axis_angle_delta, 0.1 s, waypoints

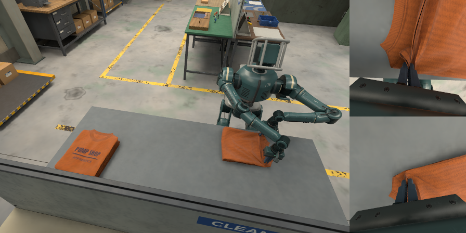R 504 114 838, 0 -11 -99, 0 -99 11, 4. L 273 112 840, -1 -20 -98, 0 -98 20, 4. Base. Camera 1303 -378 1906, -71 -12 -70, -19 98 3

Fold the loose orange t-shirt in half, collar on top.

right position: 0.0 0.0 0.0; rotation: 0.93 -0.37 0.06 0.7; gripper: 0.0
left position: 0.0 0.0 -0.1; rotation: -0.72 0.38 -0.58 0.1; gripper: 0.0
base: 0.0 -0.1 0.0
